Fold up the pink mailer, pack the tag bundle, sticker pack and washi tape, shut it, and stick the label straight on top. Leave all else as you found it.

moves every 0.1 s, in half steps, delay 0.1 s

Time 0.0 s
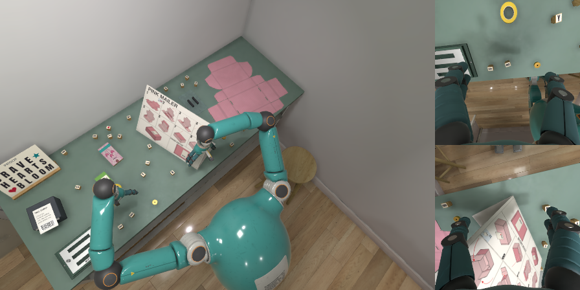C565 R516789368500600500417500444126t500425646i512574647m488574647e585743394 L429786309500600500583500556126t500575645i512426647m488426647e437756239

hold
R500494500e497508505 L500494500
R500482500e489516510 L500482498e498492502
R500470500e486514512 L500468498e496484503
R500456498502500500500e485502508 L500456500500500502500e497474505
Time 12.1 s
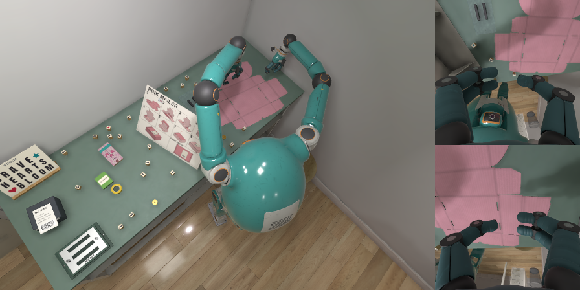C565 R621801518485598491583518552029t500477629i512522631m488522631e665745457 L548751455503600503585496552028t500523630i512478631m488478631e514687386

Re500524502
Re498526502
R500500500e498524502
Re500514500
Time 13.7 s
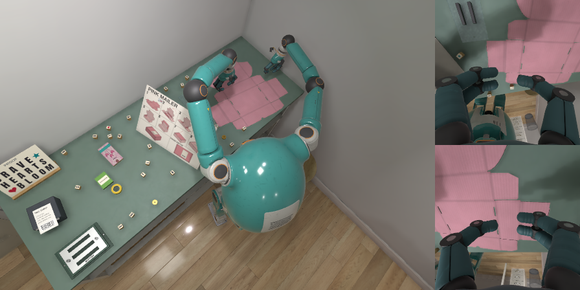C565 R621806521485598490583518552029t500477629i512522631m488522631e662754459 L546778464508600504585491552028t500523630i512478631m488478631e504702398

R498524516 L490594532503500495500
R498522514 L492592531505500493500e496550531
R498518512 L492592529505500493500
R499516510 L492588527503500495500
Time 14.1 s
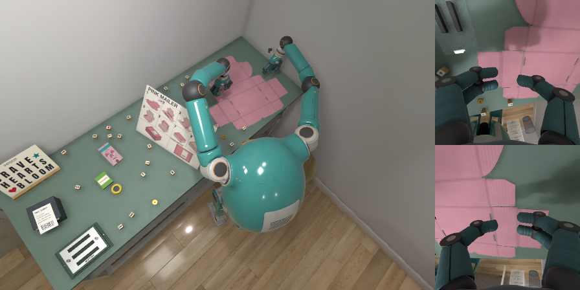C565 R621812525485598491583518552029t500477629i512522631m488522631e657757460 L544799471512599507584486552028t500523630i512478631m488478631e503713405

R499512510 L493574523
R499508506 L497552519502500498500
L497526510
R500500500 L500506502
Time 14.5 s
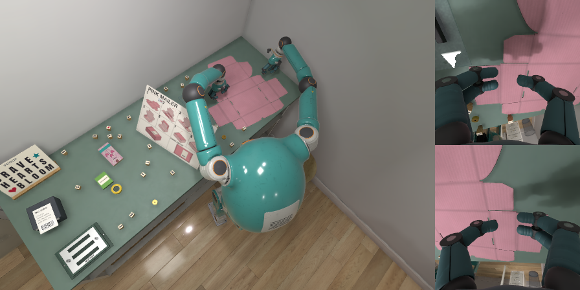C565 R621814526485598491583517552029t500477629i512522631m488522631e654758461 L543813476515599508584483552028t500523630i512478631m488478631e503724411

L502500500502500500500
hold
hold
R496518503 L499516504
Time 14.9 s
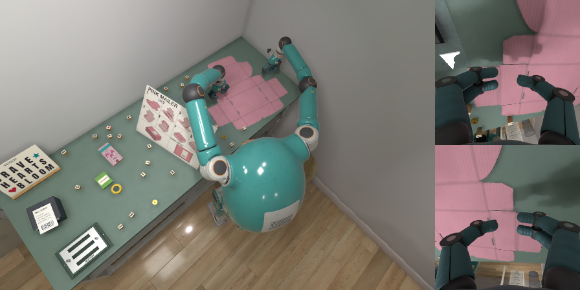C565 R621814526485598491583517552029t500477629i512522631m488522631e654758461 L543814476515598509584483552028t500523630i512478631m488478631e503725411

R495540505 L497536510
R491560507 L496558515
R491568509500502500500 L495566519
R491556505 L498556514
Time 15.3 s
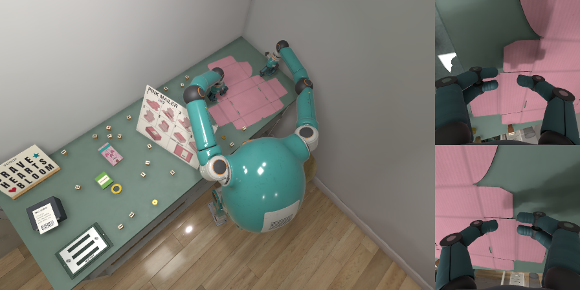C565 R619824527485598490583518552029t500477629i512522631m488522631e650762461 L543823479515599509584483552028t500523630i512478631m488478631e503730413

R494538503 L501538508
R496528499 L505528503
R495524497 L505524503
R491514495 L509514505
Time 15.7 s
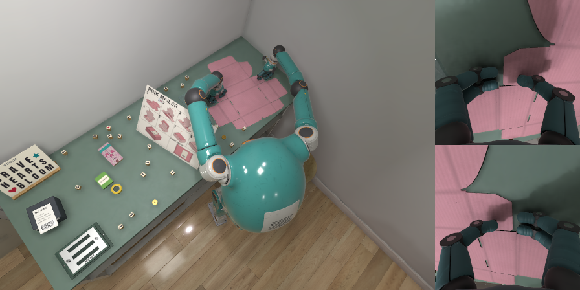C565 R618832528485598491584517552029t500477629i512522631m488522631e646767461 L543831481515598509584483552028t500523630i512478631m488478631e505738416

R487506494 L511506507e519500505
R487506492 L513506508e517502504
R487506492 L513504508
L509504505i500499501
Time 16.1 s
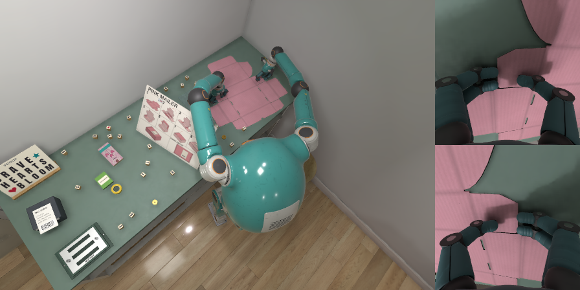C565 R616833526486599491584517552029t500477629i512522630m488522630e647768461 L545832482514599509584483552028t500523630i512478630m488478630e508739417

R494504497
R494502497 L506502503
R494500497 L506498503
R494496497i500498500m500497500 L505494503i500502501
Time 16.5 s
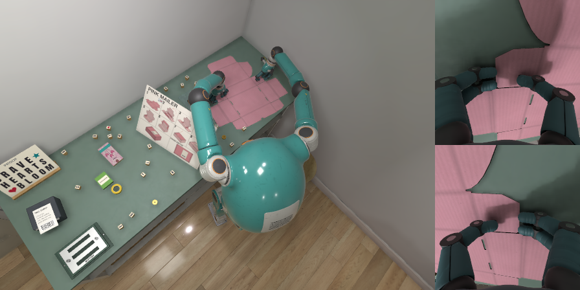C565 R615832526486599491584517552030t500477629i512524631m488524631e648768461 L545832482514599509584483552030t500523630i512476631m488476631e509740417

R494490497i500497500 L504490501i500503500m500503500
R494482497 L506482501
R491474495i500496499m500496499 L508474503i500504499m500504499
R485464492m500495498 L513464508i500505498m500505498
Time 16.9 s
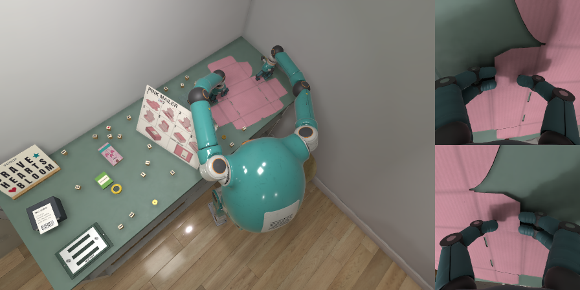C565 R615830526486599491584517551031t500477629i512525632m488525632e649767461 L546829482514599509584483552031t500523630i512475632m488475632e509738417

R478454487i500495498m500494498e512474500 L520452513
R469452482i500494498 L531448518i500506498m500506498
R460460477i500494498m500493498 L538456523i500507498m500507498
R456472474497498505500i500494498m500494498 L542470526503500495500i500506498m500506498
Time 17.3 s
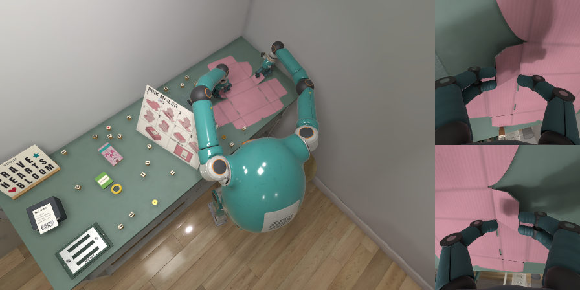C565 R611820524486599492584517552029t500477629i512523631m488523631e651762461 L549819485514599509584483552030t500523630i512476631m488476631e511734416

R452482472493498509500m500495499 L547480530507500491500i500505499m500505499
R452494472490500514500 L547494530508500485500
R454506472486500518500i500500501 L547506530511500480500
R456522474487500520500i500503502m500502502 L542522526512500482500i500498502m500498502
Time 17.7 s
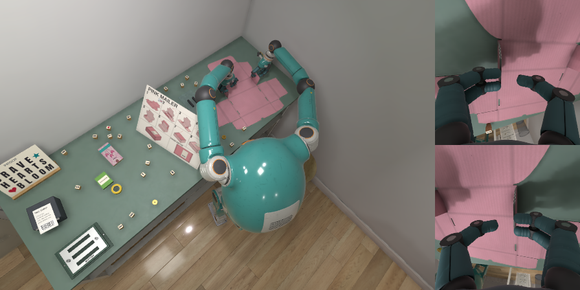C565 R601815517478597487582525551023t500477629i512517628m488517628e652761461 L559814491522596514582474551023t500523630i512483628m488483628e516736418

R463538479488500518500i500505503m500504503 L536538523510500484500i500496503m500496503
R471546484i500505502m500505503 L529546520507500489500i500495502m500495503
R480544487499500504500m500504502 L520544513m500496502
R482544488m500504502 L517546508502500498500
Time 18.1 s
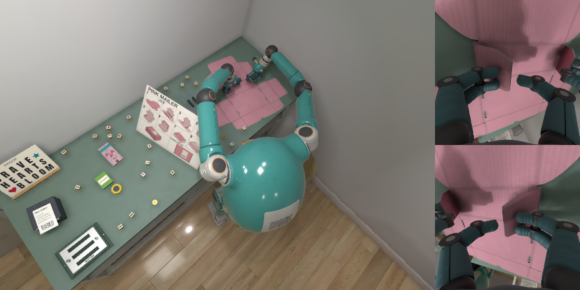C565 R594823513469593481579536549026t500477629i512521630m488520630e651767460 L567822496531593519579463550026t500523630i512480630m488480630e518744419

R487540492 L513540508m500497501
R493528495 L507526507m500497501
hold
R502488502m500503502e502488502 L498488498
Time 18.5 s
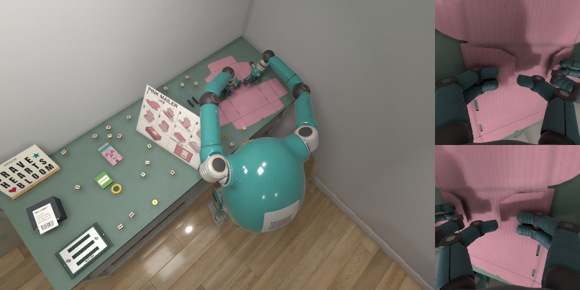C565 R592829512469593481579537549028t500477629i512522630m488521630e650771460 L569829497532593520578462549028t500523630i512479630m488478630e522751420

R506468503e505478505 L494468497
R513448508m500502501e507472505 L485448494m500498501
R520442511500500498500e504470501 L480442487498500502500
R527444517505500493500m500499499e505466503 L473444482495500509500m500501500
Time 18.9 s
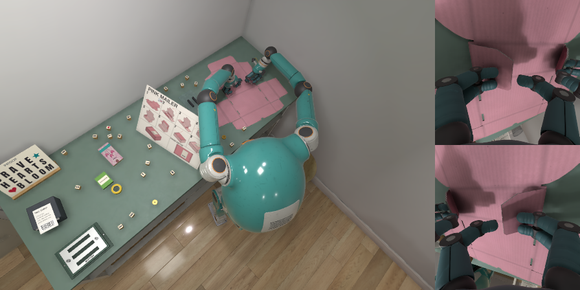C565 R594822513469593481579537549029t500477629i512522630m488524632e651767460 L567821496532593520578463549029t500523630i512479630m488476632e519746419

R537452521508500487500 L466452474492500513500m500502499
R565466519506500487500m500498499 L455466452491500511500
R588478512505500491500 L449480426493500507500e441428468
R602498506505500493500 L449496412495500507500e440428464
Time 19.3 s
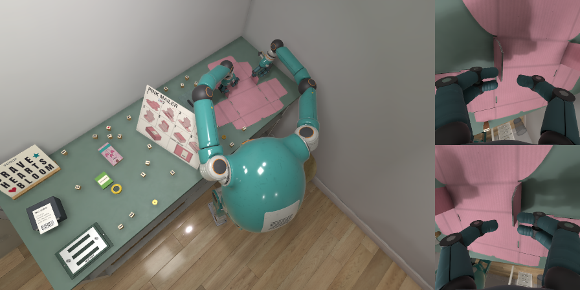C565 R606812517476596485582528550029t500477629i512522630m488523631e654760460 L558812487524596515581472551028t500523630i512478630m488478631e513733416

R603514502503500494500 L453514408495502507500
R605526500503500494500 L453526406495502507500
R601524502503500494500 L455524407495500505500
R601524502503500494500 L455524405495500505500
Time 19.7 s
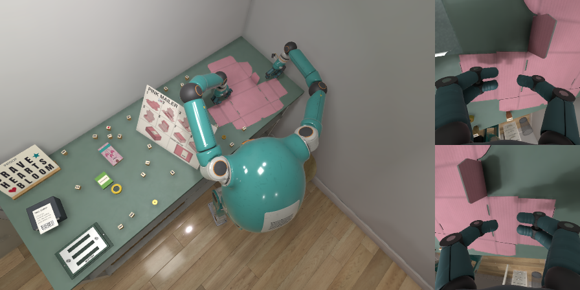C565 R629815518481597488583522551028t500477629i512522630m488522631e668760456 L547815467519597513583477551028t500523630i512478630m488478631e500720408

R599522500503500495500 L457524409495500507500
R583518501503500495500 L466518426495500507500
R559514500503500495500 L474514447e477492481
R531508502e513494494 L486508472e480502489
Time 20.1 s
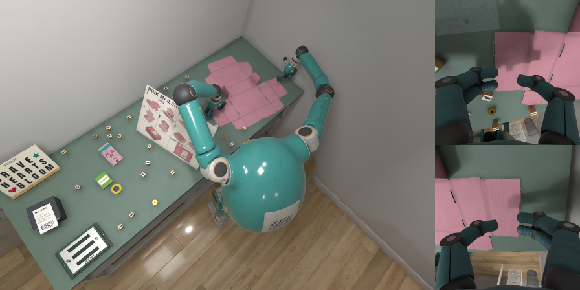C565 R648820518485598491584518552028t500477629i512522630m488522631e677760452 L538819449515598510583482552028t500523630i512478630m488478631e494713401

hold
hold
hold
R499524496 L500524502498502500500
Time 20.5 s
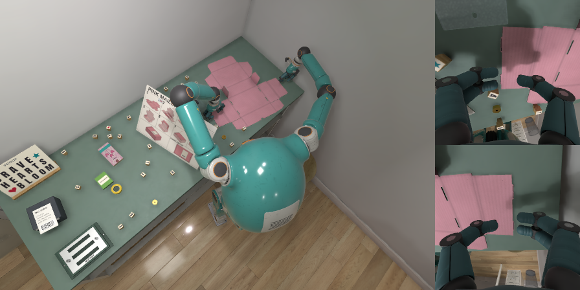C565 R651820518485599491584517552028t500477629i512522630m488522631e679759451 L537820447515598510583482552028t500523630i512478630m488478631e491713399

R497544494 L498544502
R497548496498500500500 L500550502
R497540496 L503542504500500502500
R495536497 L505536503
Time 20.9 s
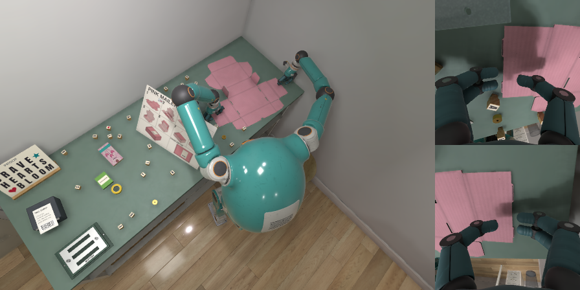C565 R650829517485598490584518552028t500477629i512522630m488522631e679763451 L537828447515599509584483552028t500523630i512478630m488478631e492717402

R494530497 L506528503e498528512
R491516495 L507516505
R487508492 L511508507i500499501
R487508492m500501501 L516508510
